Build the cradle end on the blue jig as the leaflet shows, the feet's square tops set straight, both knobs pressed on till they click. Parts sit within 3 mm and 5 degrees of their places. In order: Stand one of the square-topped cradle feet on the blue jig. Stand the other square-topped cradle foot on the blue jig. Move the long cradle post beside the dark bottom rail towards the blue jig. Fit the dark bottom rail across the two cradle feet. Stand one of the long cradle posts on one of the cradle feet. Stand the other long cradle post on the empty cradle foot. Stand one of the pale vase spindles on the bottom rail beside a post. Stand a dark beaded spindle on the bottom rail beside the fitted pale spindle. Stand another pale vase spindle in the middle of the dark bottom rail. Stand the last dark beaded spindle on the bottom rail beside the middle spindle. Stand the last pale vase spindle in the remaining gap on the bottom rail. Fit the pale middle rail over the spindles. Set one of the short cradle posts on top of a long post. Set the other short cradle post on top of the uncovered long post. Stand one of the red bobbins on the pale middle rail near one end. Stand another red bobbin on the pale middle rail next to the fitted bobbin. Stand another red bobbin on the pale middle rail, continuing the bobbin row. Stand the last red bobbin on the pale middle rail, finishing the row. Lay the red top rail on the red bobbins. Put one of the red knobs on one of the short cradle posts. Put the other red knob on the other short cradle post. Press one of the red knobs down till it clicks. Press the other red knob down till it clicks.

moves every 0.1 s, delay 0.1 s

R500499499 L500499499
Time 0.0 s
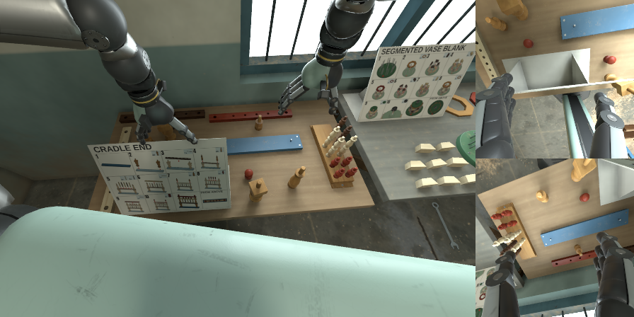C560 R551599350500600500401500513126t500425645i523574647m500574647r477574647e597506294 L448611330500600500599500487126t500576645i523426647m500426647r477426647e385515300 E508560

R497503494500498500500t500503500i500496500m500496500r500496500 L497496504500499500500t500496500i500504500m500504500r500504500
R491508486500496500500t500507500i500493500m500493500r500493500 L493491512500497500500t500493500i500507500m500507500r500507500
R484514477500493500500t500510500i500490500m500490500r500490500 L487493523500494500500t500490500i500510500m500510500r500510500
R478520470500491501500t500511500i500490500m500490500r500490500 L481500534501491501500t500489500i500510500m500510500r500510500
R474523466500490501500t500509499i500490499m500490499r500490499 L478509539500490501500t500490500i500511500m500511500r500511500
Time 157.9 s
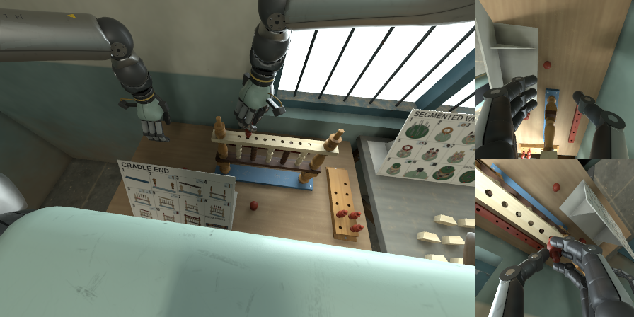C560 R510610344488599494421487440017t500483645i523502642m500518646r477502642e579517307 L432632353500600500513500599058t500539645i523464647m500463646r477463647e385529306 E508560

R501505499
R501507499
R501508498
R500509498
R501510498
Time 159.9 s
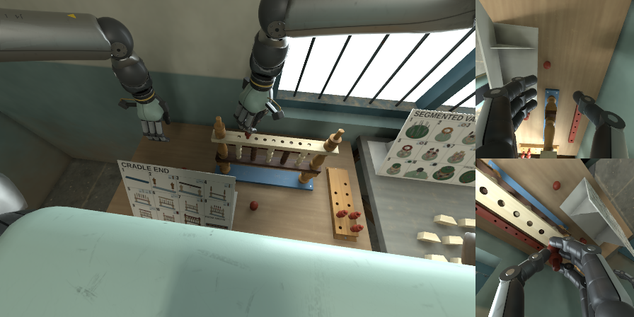C560 R510613344488599496421488440012t500485644i523501642m500515645r477502642e579519308 L432632353500600500513500599058t500539645i523464647m500463646r477463647e385529306 E508560

R501498497504500500500
R501498497505500500500
R500498498505500500500
R500499497505500500500
R500499497505500500500
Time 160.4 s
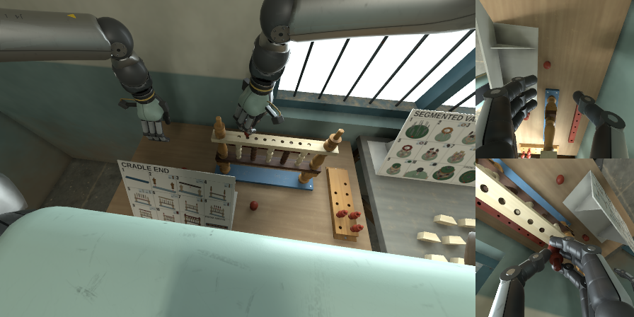C560 R509612343488599504421493439012t500486643i523501642m500515645r477501641e581518307 L432632353500600500513500599058t500539645i523464647m500463646r477463647e385529306 E508560

R500499497504500500500
R501498497504500500500
R501499497505500500500
R501499498505500500500
R501499498504500499500
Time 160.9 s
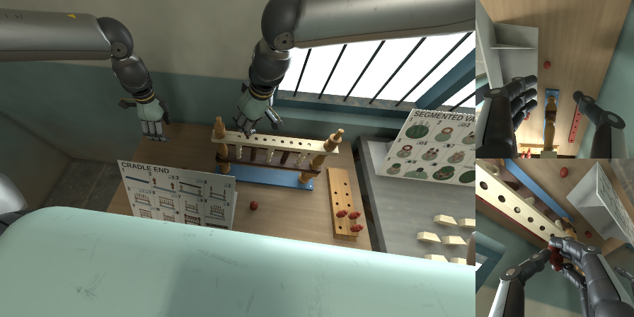C560 R509612343488598513421498438012t500486643i523501642m500515645r477501641e583517306 L432632353500600500513500599058t500539645i523464647m500463646r477463647e385529306 E508560

R500499497503500499500
R500499498502500500500
hold
hold
hold
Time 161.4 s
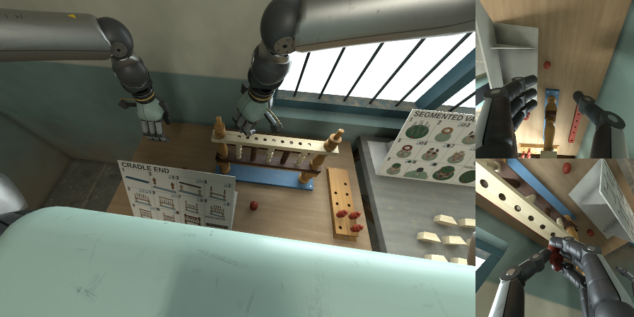C560 R509612343489598516421501438012t500486643i523501642m500515645r477501641e583517306 L432632353500600500513500599058t500539645i523464647m500463646r477463647e385529306 E508560

R502500499499500501500e500498499
R502500499498500501500
R503500499497500501500
R503500499497500501500
R503500500497500501500
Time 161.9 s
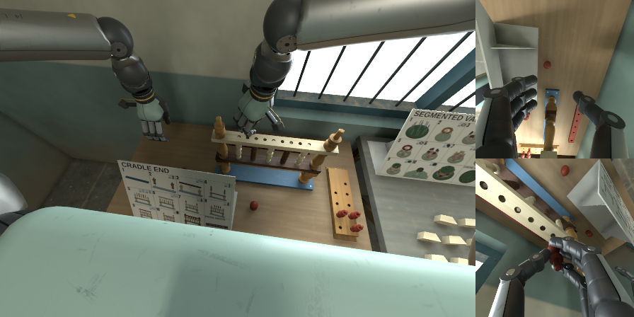C560 R510612343487598513421498438012t500486643i523501642m500515645r477501641e584516306 L432631353500600500513500599058t500539645i523464647m500463646r477463647e385529306 E508560

R502500500497500501500
R502500500497500501500
R503501499497500501500
R502503499498500501500
R501505499
